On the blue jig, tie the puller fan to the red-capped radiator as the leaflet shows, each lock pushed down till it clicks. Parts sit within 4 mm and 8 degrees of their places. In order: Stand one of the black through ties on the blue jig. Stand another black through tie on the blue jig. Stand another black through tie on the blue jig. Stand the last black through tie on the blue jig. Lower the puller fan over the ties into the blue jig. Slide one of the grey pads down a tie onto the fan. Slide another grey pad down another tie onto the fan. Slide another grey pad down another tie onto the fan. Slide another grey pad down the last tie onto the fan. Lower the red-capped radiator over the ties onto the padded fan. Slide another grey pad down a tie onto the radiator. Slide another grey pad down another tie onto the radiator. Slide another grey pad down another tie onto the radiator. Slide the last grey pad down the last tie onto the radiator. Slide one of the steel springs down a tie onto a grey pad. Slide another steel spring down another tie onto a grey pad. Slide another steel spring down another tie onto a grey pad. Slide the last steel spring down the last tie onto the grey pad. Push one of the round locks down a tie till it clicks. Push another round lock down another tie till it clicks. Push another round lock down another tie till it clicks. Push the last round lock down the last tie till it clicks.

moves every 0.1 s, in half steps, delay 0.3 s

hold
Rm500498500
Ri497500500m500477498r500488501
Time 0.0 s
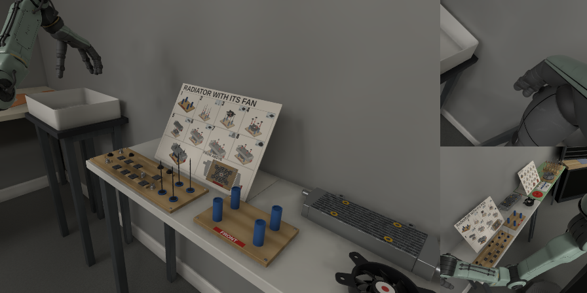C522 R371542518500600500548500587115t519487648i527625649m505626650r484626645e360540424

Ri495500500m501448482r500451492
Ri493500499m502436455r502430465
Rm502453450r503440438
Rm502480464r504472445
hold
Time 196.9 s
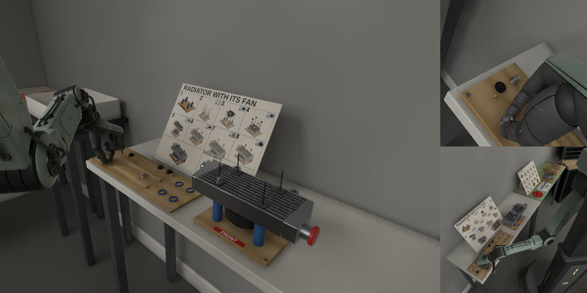C522 R409607471500600500536500593000t520542648i522569650m508552586r486549577e422555358

Rm500500497r500501497
R500498500
R500490500
R500480500
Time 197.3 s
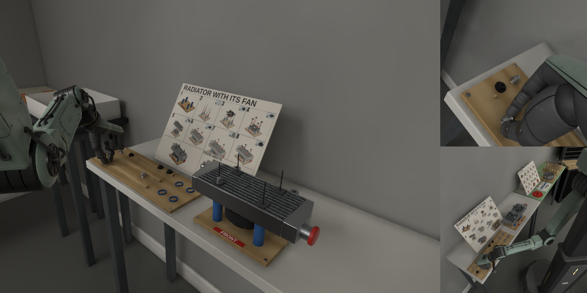C522 R409607471500600500536500593000t520542648i522569650m508552582r486549573e422555358

R502474500
R508470497
R531468482
R559468467
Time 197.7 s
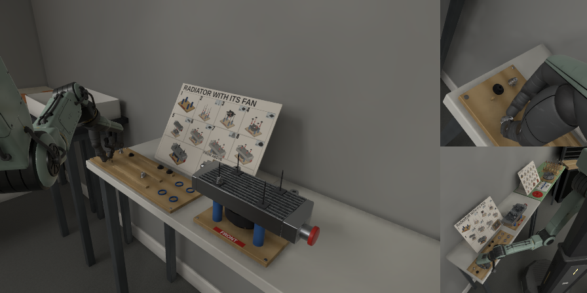C522 R409604471500600500536500593000t520543648i522569650m508553581r486550572e422555358

R576470458
R585470452
R589470450
R589472452
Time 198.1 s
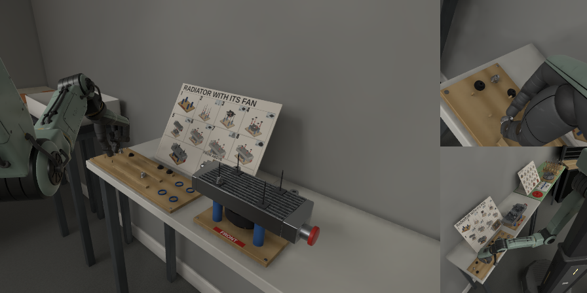C522 R418597466500600500536500593000t520543648i522569650m508553581r486550572e425557354

R587472452
R587470452500502500500
R589470452
R589470450498502498500
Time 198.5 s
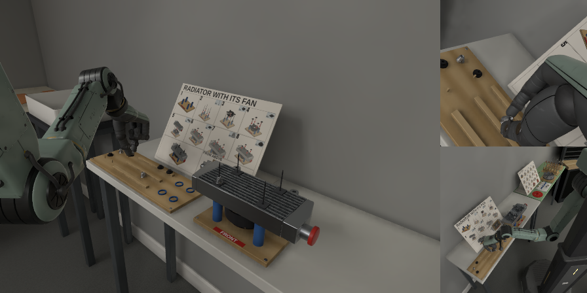C522 R438590456500600500536500593000t520543648i522569650m508553581r486550572e431560345

R587470452
R587472452
R589470452
R589470452498502500500
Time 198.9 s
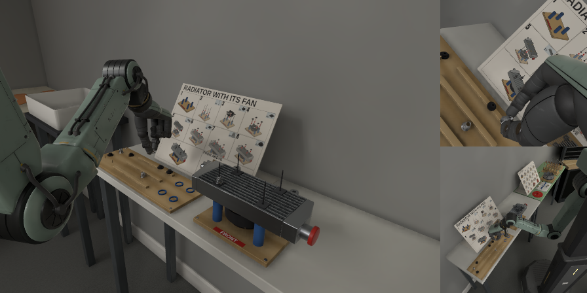C522 R457583445500600501537500593000t520543648i522569650m508553581r486550572e435562338

R587470452
R587470452500502498500
R587470452
R587470452
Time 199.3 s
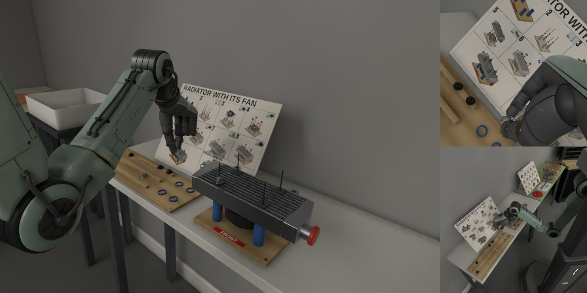C522 R477577434499600500537500593000t520543648i522569650m508553581r486550572e439562335

R589470452
R589470454
R585472454
R578472458498502500500
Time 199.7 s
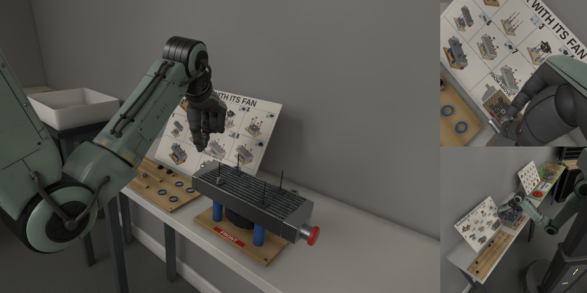C522 R496570423500600501538499593000t520543648i522569650m508553581r486550572e445561336

R561478465
R540486476
R521492490
R506498497
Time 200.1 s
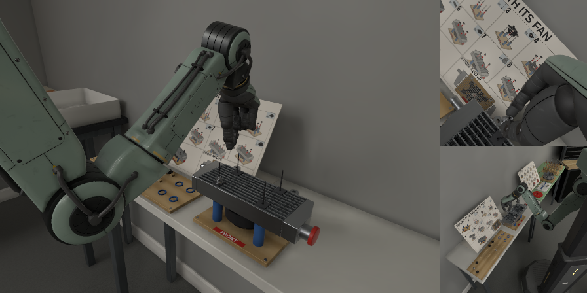C522 R515564413499600500539500592000t520543648i522569650m508553581r486550572e455559338

hold
hold
hold
R496506501
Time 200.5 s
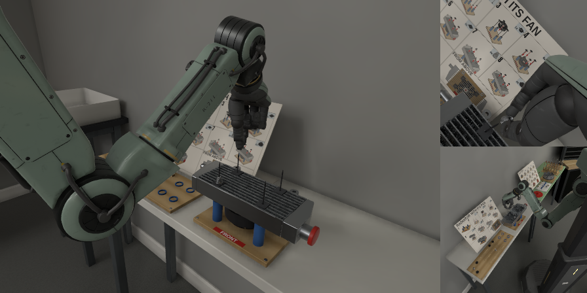C522 R519563411499600500539500592000t520543648i522569650m508553581r486550572e459558338

R494514503
R494516503
R496516501
R498514500
R500516500
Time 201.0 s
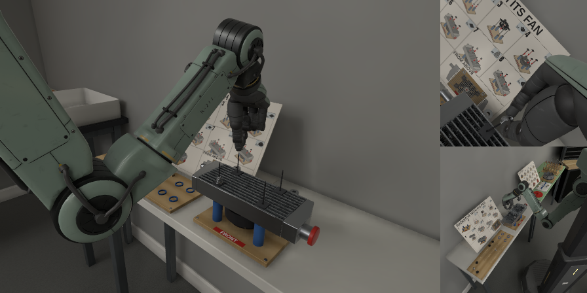C522 R518564411500600500539500592000t520543648i522569650m508553581r486550572e458558338

R500522500
R500530500
R500542498
R500548498
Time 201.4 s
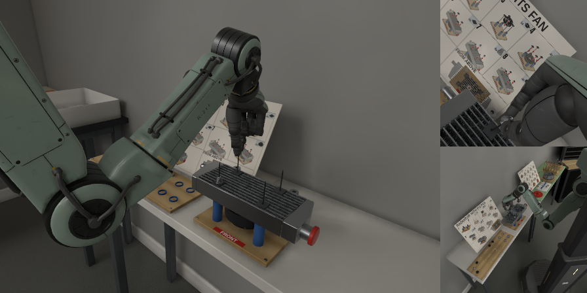C522 R518568411500600500539500592000t520543648i522569650m508553581r486550572e456559337

R500538500
R500524500
R500512500
hold
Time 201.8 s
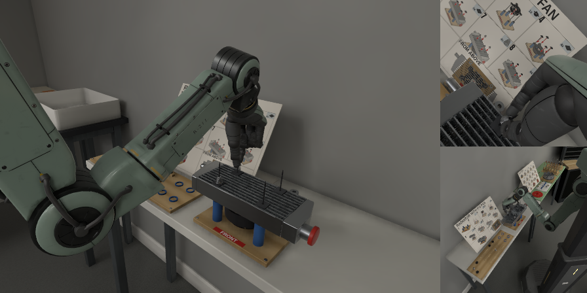C522 R518576411499600500539501592000t520543648i522569650m508553581r486550572e453560334

hold
Rt500504499i501495499
Rt500501500i500498500
Rt500499500i500501500
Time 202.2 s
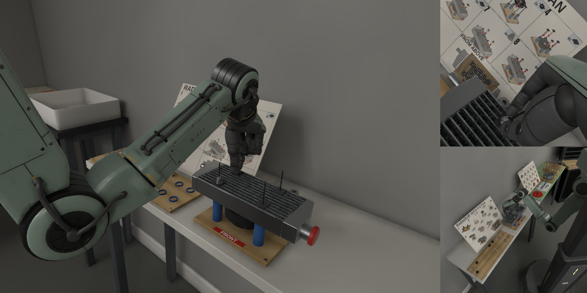C522 R518580411500600500539500592000t520543648i522569650m508553581r486550572e451561333

hold
Rt500499500
Ri500501500
Rt500497500i499503500
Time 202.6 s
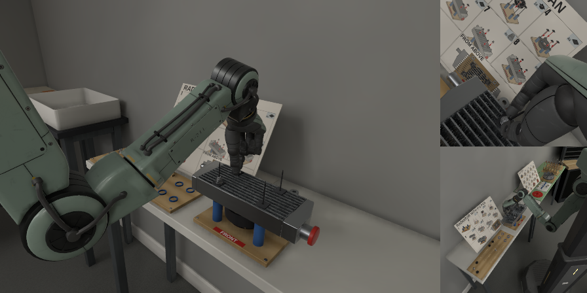C522 R518580411500600500539500592001t519541649i521570651m508552581r486550572e451561333

Rt500494500i499507500m500500503r500499502
Rt500494500m500499504r500499505
Rm500498505r500499506
Rm500499504r500500505
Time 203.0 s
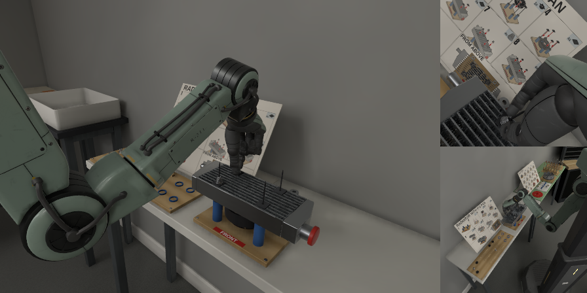C522 R518580411500600500539500592004t519539649i521572650m508552581r486550572e451561333

hold
R500496500m500501502r500500502
R500474500m499501502
R498452502
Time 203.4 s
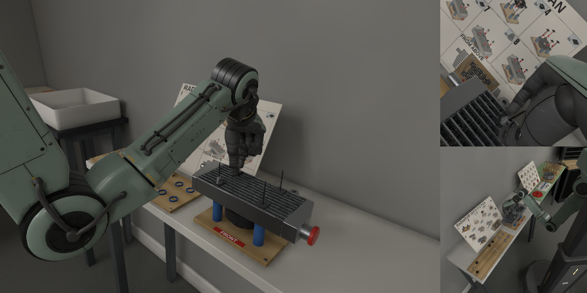C522 R518580411500600500539500592011t519534649i521578650m508551586r486549578e451561333

R488442510m500501502
R473446521
R450478539500502500500
R429512555500504500500
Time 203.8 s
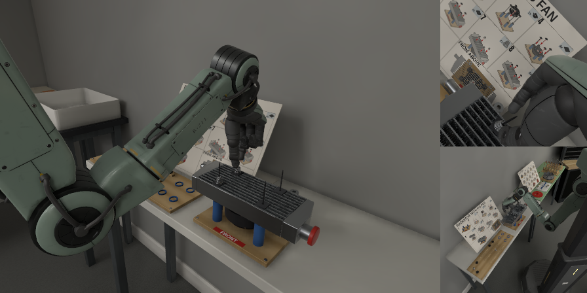C522 R517573412500600500539500592012t519534649i521578651m508552588r486549580e453560334

R420528561500506500500
R420528563500506500500
R420528561500506500500
R421528561502508500500
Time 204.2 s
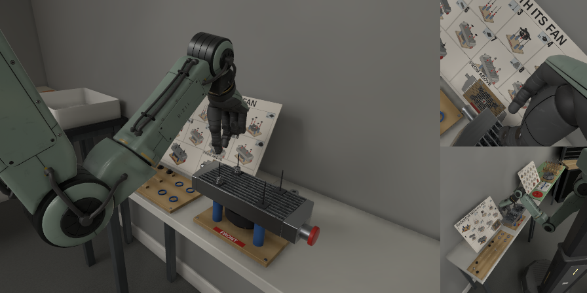C522 R505570421500600500541500591012t519534649i521578651m508552590r486549580e451560338

R420528563502508500500
R420526563502508500500
R421526561502508502500
R421528561500508502500
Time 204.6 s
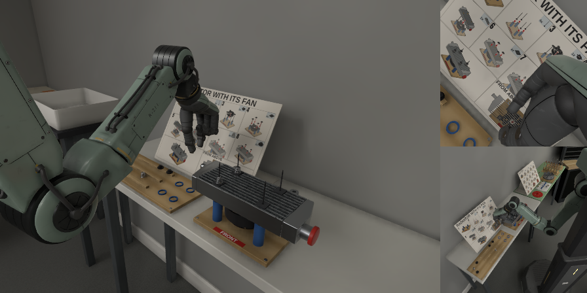C522 R487576435500600500546500589012t519534649i521578651m508552590r486549580e444561339

R422526563500508500500
R420526561502508500500
R420526561502508500500
R421528561500508500500
